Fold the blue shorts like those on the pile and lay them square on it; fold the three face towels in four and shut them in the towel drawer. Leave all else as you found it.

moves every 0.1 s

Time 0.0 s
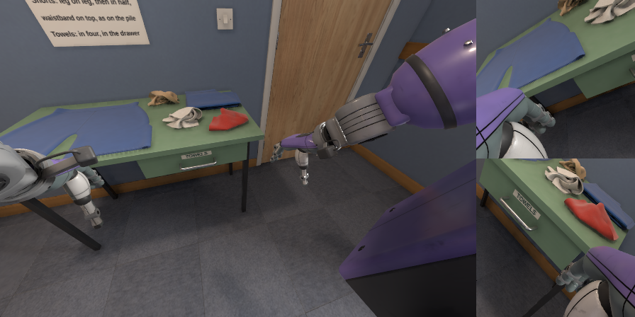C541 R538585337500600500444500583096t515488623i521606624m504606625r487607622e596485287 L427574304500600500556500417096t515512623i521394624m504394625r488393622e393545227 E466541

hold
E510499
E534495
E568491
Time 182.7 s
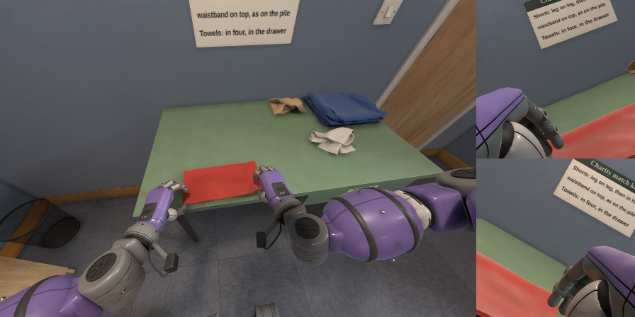C549 R518612320481585548488449585032t515523624i521571625m504571626r487571621e603563283 L460611309520583552512551415032t515477624i521430625m504429625r488429622e392580218 E491549

R515492503487501496500 L485493499486498503500
R513489507486501496500 L485489504485497504500
R513485511486501496500 L485486508485497504500
R513483514487501495500 L484484509485498504500
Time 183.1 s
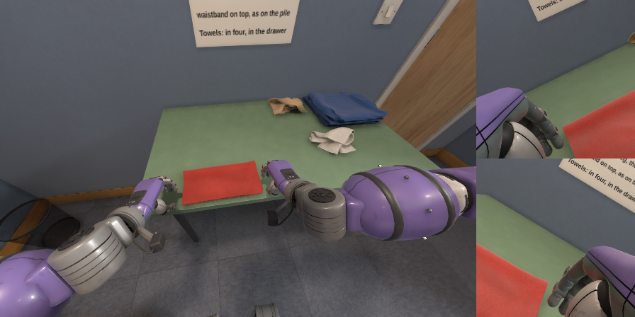C549 R525607322487594530487468594032t515523624i521571625m504571626r487571621e608552282 L453607309514593534514532406032t515477624i521430625m504429625r488429622e387573226 E491549

R515481516488500495500 L481482511486499504500
R517480517489500496500 L479481512488499504500
R519480518490501497500 L478480513489499504500
R519481519492500497500e505479495 L478481515490500503500
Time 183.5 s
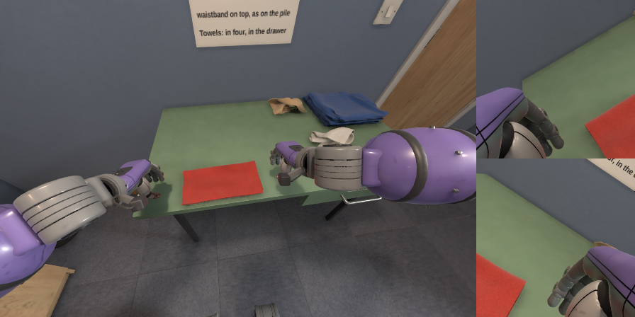C549 R532599329492599514486485598032t515523624i521571625m504571626r487571621e612542280 L444599314508598516514515402032t515477624i521430625m504429625r488429622e384566235 E491549

R518481520493500497500 L478481516492500503500
R517481520493500497500 L478481517493500503500
R517482521494500497500 L479482518494500503500
R516483521496500497500 L480482518495499502500
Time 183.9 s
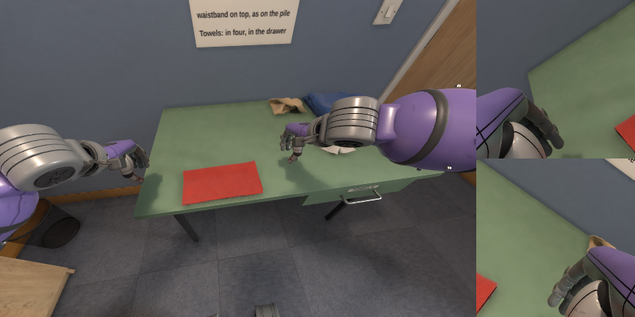C549 R540591337497600504485496599032t515523624i521571625m504571626r487571621e614536279 L434591321503600505513504401032t515477624i521430625m504429625r488429622e384561241 E491549

R516483521497501498500 L480482518496499502500
R516482521498501498500 L480483518497500502500
R513486517 L484486515499500502500
R509490512500500499500 L489490510
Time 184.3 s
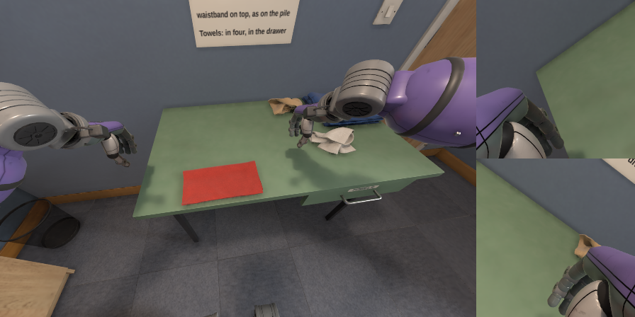C549 R547584345499600500486500599032t515523624i521571625m504571626r487571621e614533279 L426584328501600500514500401032t515477624i521430625m504429625r488429622e385559247 E491549

R505495506 L494495505500500501500
hold
hold
hold
B501498500
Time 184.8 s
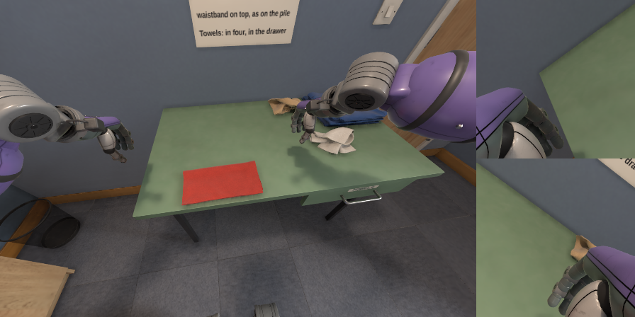C549 R548582347500600500486500599032t515523624i521571625m504571626r487571621e614532279 L424582329500600500514500401032t515477624i521430625m504429625r488429622e385558248 E491549

B501495500
B501491500
B501486500
B502483500
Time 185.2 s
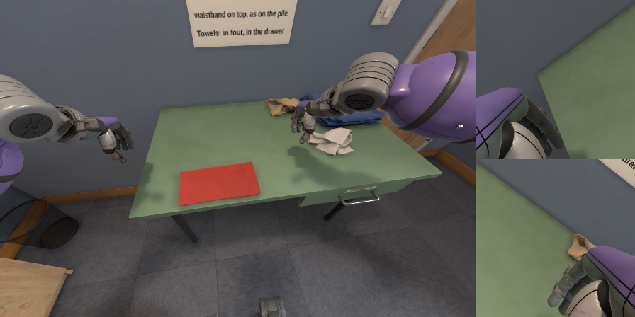C549 R548582347500600500486500599032t515523624i521571625m504571626r487571621e614532279 L424583329500600500514500401032t515477624i521430625m504429625r488429622e385558248 E491549

B503479500
B503476500
B503473500
B503471500
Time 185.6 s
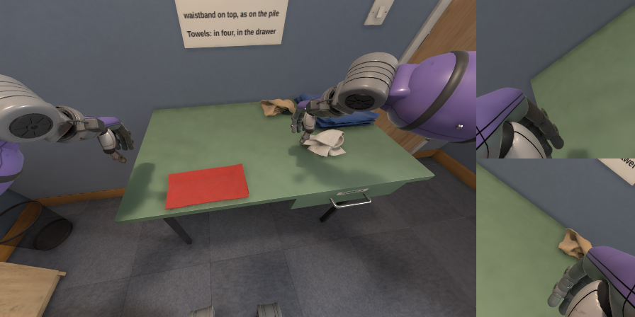C549 R548582347500600500486500599032t515523624i521571625m504571626r487571621e614532279 L424583329500600500514500401032t515477624i521430625m504429625r488429622e385558247 E491549

B504468500
B504466500
B504465500
B504464500
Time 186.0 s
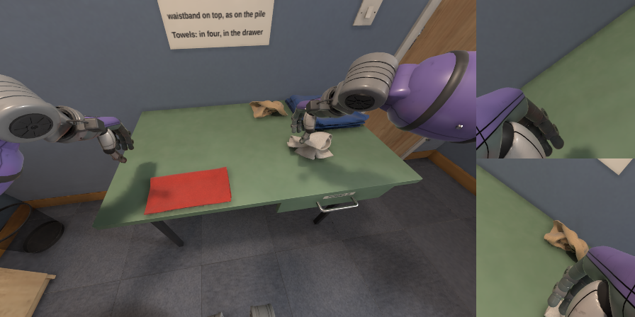C549 R548583347500600500486500599032t515523624i521571625m504571626r487571621e614532279 L424583329500600500514500401032t515477624i521430625m504429625r488429622e384558247 E491549

B505463500
B505462500
B504462500
B504461500
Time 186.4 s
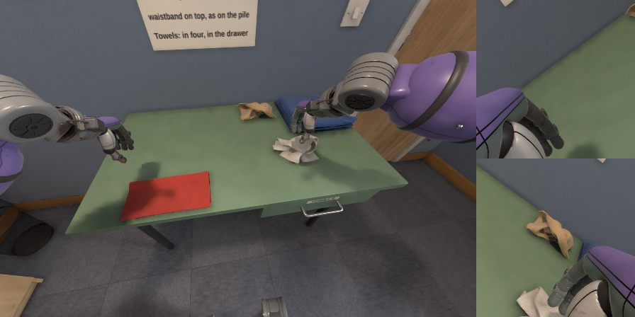C549 R548583347500600500486500599032t515523624i521571625m504571626r487571621e614532279 L424583329500600500514500401032t515477624i521430625m504429625r488429622e385558247 E491549

B505462500
B505464500
B504465500
B504467500
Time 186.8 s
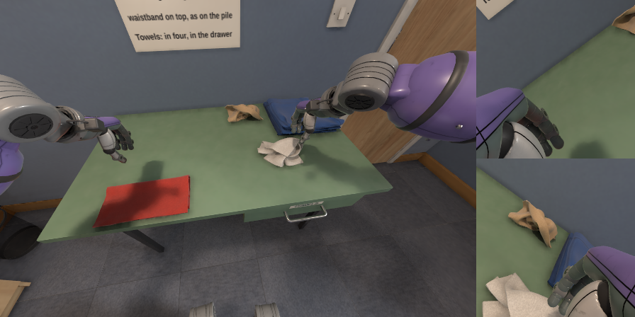C549 R548583347500600500486500599032t515523624i521571625m504571626r487571621e614532279 L424583329500600500514500401032t515477624i521430625m504429625r488429622e385558247 E491549

B504469500
B503472500
B503474501
B503476501
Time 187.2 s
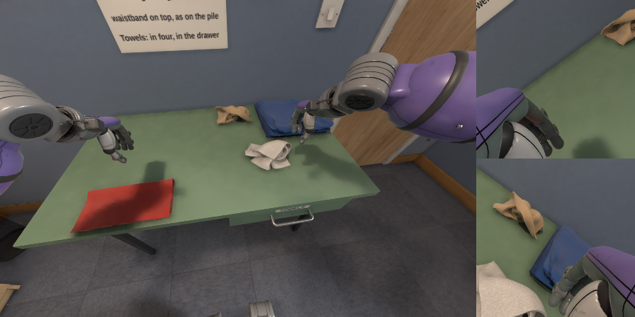C549 R548582347500600500486500599032t515523624i521571625m504571626r487571621e614532279 L424583329500600500514500401032t515477624i521430625m504429625r488429622e385558247 E491549

B502480500
B502484499
B502487500
B501491500
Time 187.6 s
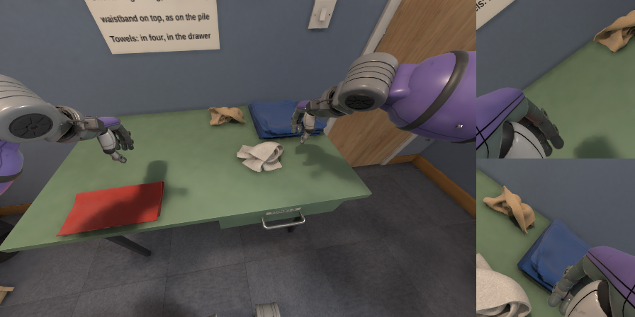C549 R548582347500600500486500599032t515523624i521571625m504571626r487571621e614532279 L424582329500600500514500401032t515477624i521430625m504429625r488429622e385558248 E491549

B500495500
hold
hold
hold
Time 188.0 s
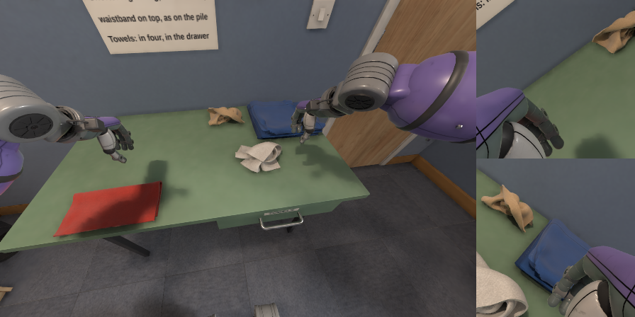C549 R548582347500600500486500599032t515523624i521571625m504571626r487571621e614532279 L424583329500600500514500401032t515477624i521430625m504429625r488429622e385558248 E491549

hold
hold
hold
R497502498503499500500t500499500i500501500m500501500r500501500
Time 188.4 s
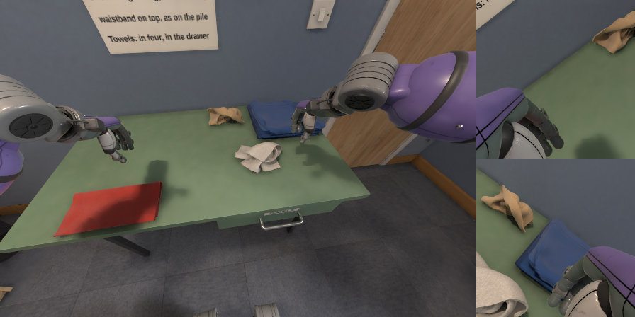C549 R548582347500600500486500599032t515523624i521571625m504571626r487571621e614532279 L424583329500600500514500401032t515477624i521430625m504429625r488429622e385558248 E491549

R494504495507498501500
R491507492510496502500
R489509491513495503500
R488511491514495504500
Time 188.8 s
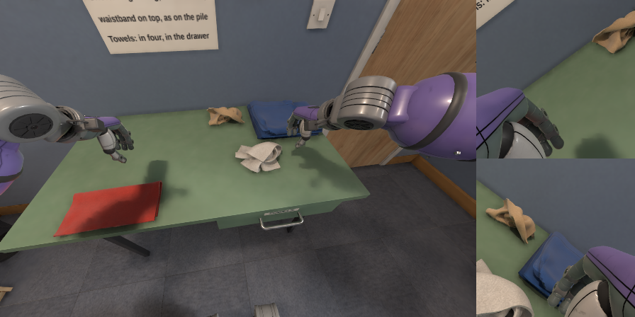C549 R544585345497599515481485597034t515522624i521572625m504572626r487572621e616535276 L424583329500600500514500401032t515477624i521430625m504429625r488429622e385558247 E491549

R487512492514495504500
R488512493514495504500
R488513493515495504500
R489513494515495504500
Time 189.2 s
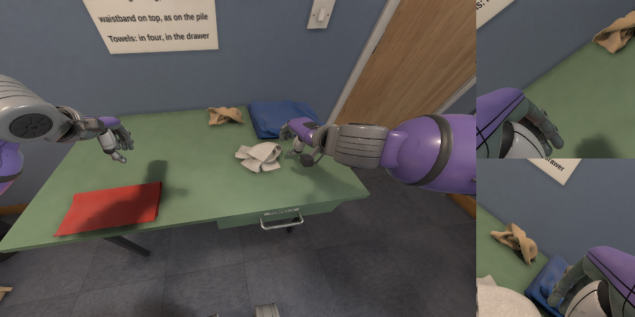C549 R539590342490593535476463590034t515522624i521572625m504572626r487572621e617540272 L424583329500600500514500401032t515477624i521430625m504429625r488429622e385558247 E491549

R489514495515495504500
R489515496514495505500
R489515496514495505500
R489516497514494505500
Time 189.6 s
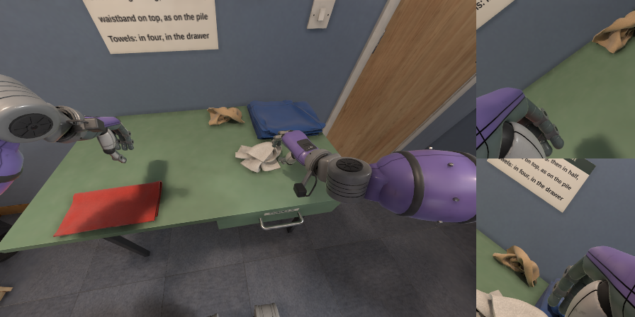C549 R533596341481582553472443578034t515522624i521572625m504572626r487572621e617547271 L424583329500600500514500401032t515477624i521430625m504429625r488429622e385558247 E491549

R490517498514495505500e494517503
R490518499514495506500
R491518500514495506500
R493516500511495505500
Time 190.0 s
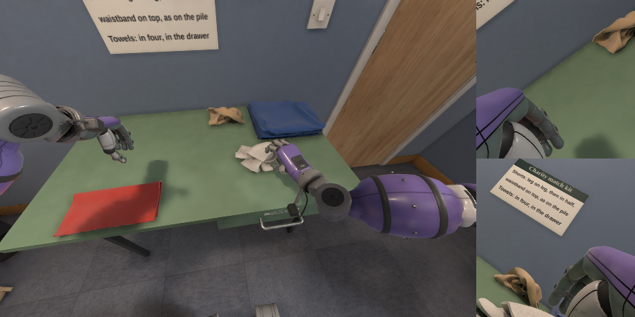C549 R529603341470568567472426562034t515522624i521572625m504572626r487572621e614556272 L424583329500600500514500401032t515477624i521430625m504429625r488429622e385558247 E491549

R495511500508496504500
R497505501
hold
hold
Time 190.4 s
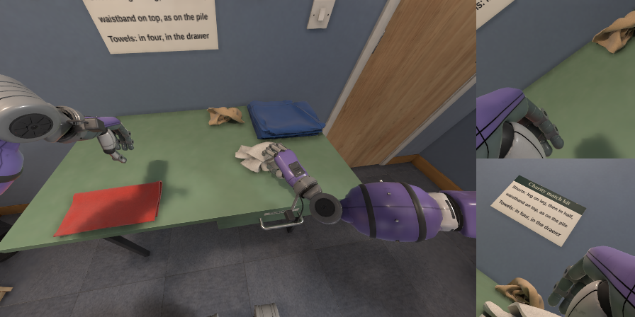C549 R527606341465562571473421555034t515522624i521572625m504572626r487572621e612559273 L424583329500600500514500401032t515477624i521430625m504429625r488429622e385558247 E491549

hold
R500501501
R499501502
R498501504
R498502506
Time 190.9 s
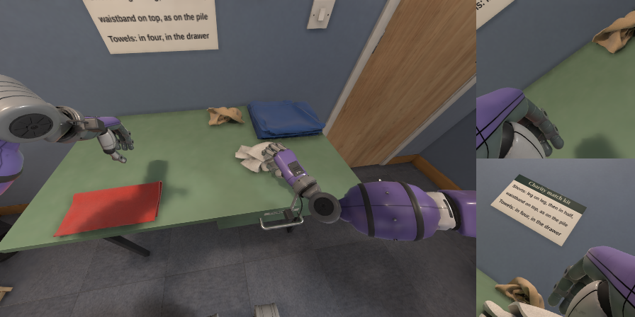C549 R527607342465562571473421555034t515522624i521572625m504572626r487572621e612560273 L424583329500600500514500401032t515477624i521430625m504429625r488429622e385558248 E491549

R498502506
R498501506
R498500506
R498500506
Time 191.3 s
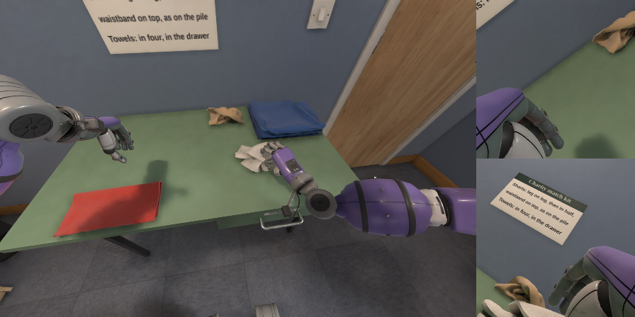C549 R526607345465562571473421555034t515522624i521572625m504572626r487572621e611560275 L424583329500600500514500401032t515477624i521430625m504429625r488429622e385558247 E491549

R497500506
R497499506
R497498506500502500500
R497497505500503500500
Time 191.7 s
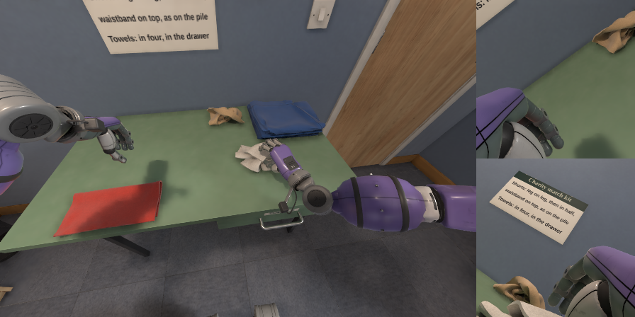C549 R525607348466562571473421556034t515522624i521572625m504572626r487572621e609561276 L424583329500600500514500401032t515477624i521430625m504429625r488429622e385558247 E491549

R497497505500504500500
R497496505500505500500
R497495504500506500500
R498495503499507500500e493501508
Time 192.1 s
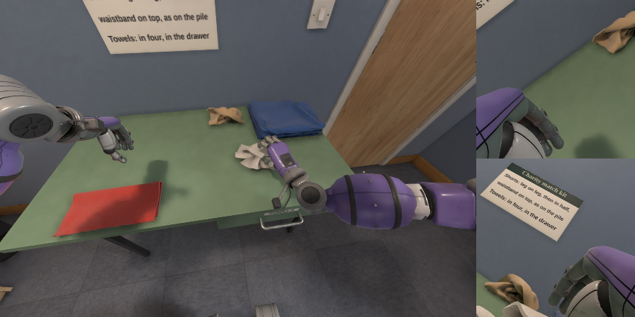C549 R524605350471562573478421558034t515522624i521572625m504572626r487572621e607563278 L424583329500600500514500401032t515477624i521430625m504429625r488429622e385558247 E491549

R498496503499508500500
R498496503499508499500
R498497503499508499500
R498497502499507500500
